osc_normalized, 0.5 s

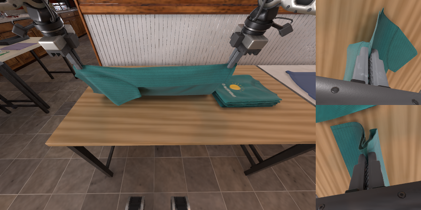R 552 -296 1061, 21 1 -98, -98 -2 -21, 3. L 540 316 1061, 21 1 -98, 98 1 21, 4. Base. Head 0 45. Camera 122 0 1255, 71 0 -71, 0 -100 0

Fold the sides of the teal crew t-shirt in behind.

[-0.100, -0.001, 0.322, 0.003, -0.162, 0.000, 1.00, -0.095, -0.002, 0.318, -0.003, -0.162, -0.001, 1.00, 0.000, 0.000, 0.000, 0.000, 0.000]
